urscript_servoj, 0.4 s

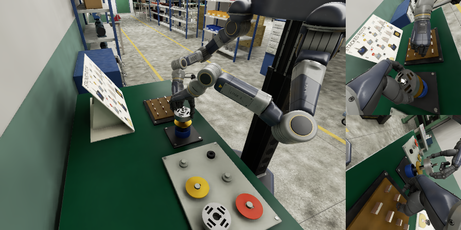R joints 72 49 -98 101 74 -54 -74, 452 -150 40, 40 0 -92, 0 100 0, 20, tips 15 22 124, 16 71 125, 6 43 74, -10 40 66, -21 39 60. L joints 33 53 -72 97 57 -72 -6, 479 20 124, -1 0 -100, -54 84 0, 72, tips 15 -3 125, 24 -90 126, 7 -91 125, -10 -43 56, -22 -42 51. Torso joints 605. Base. Camera 745 612 564, -28 -77 -58, -94 35 -1
servoj([1.2542, 0.8615, -1.7177, 1.7586, 1.2864, -0.9491, -1.2998]) # right
rq_move(202) # right
set_thumb([0.015, 0.022, 0.124]) # right
set_index([0.016, 0.071, 0.125]) # right
set_middle([0.006, 0.043, 0.074]) # right
set_ring([-0.010, 0.040, 0.066]) # right
set_little([-0.021, 0.039, 0.060]) # right
servoj([0.5822, 0.9192, -1.2600, 1.6948, 0.9938, -1.2494, -0.0990]) # left
rq_move(63) # left
set_thumb([0.015, -0.003, 0.125]) # left
set_index([0.024, -0.090, 0.126]) # left
set_middle([0.007, -0.091, 0.125]) # left
set_ring([-0.010, -0.043, 0.056]) # left
set_little([-0.022, -0.042, 0.051]) # left
set_torso([0.605])
set_base([0.000, 0.000, 0.0000])

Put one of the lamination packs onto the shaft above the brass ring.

servoj([1.2671, 0.8342, -1.7473, 1.7242, 1.2788, -0.9216, -1.3403]) # right
rq_move(225) # right
set_thumb([0.015, 0.029, 0.124]) # right
set_index([0.015, 0.066, 0.125]) # right
set_middle([0.006, 0.044, 0.074]) # right
servoj([0.6028, 0.8633, -1.3107, 1.6626, 0.9528, -1.1872, -0.1355]) # left
rq_move(53) # left
set_thumb([0.015, -0.001, 0.125]) # left
set_index([0.024, -0.093, 0.126]) # left
set_middle([0.007, -0.093, 0.126]) # left
set_little([-0.021, -0.042, 0.051]) # left
set_base([0.000, 0.000, 0.0001])
